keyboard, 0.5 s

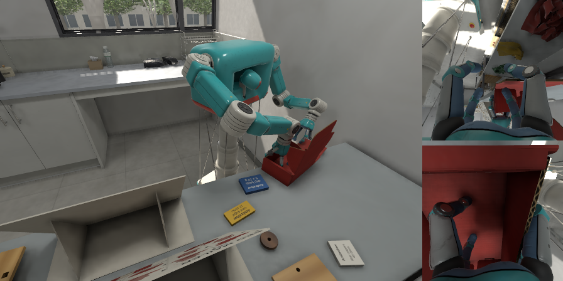R 321 614 706, -3 100 5, 11 -5 99, 83, tips 0 -53 122, 44 0 123, 0 43 123, -54 0 122. L 493 611 892, -43 83 -35, 90 39 -16, 56, tips 0 35 123, 35 0 123, 0 -35 123, -34 0 123. Base. Camera 630, 0 57 82, 100 0 0

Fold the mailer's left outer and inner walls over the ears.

R> x14 thumb 0 -3 1 index 5 0 0 middle 0 6 0 ring -6 0 0 L> a19 r62 s17
